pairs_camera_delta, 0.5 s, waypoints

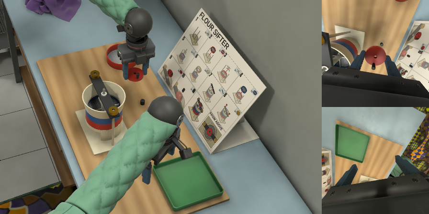R -6 157 1427, -8 67 73, -55 59 -60, 110. L -85 -112 1727, -8 68 73, 91 -25 33, 57. Base. Camera 1369, 7 -68 -73

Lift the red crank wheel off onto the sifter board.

R: position x=+0 y=+0 z=+0 | L: position x=+40 y=+23 z=+107 rotation rx=+0.2 ry=+0.2 rz=-0.2 grip=-10 | base forward=+0 left=+0 turn_left=+0.0
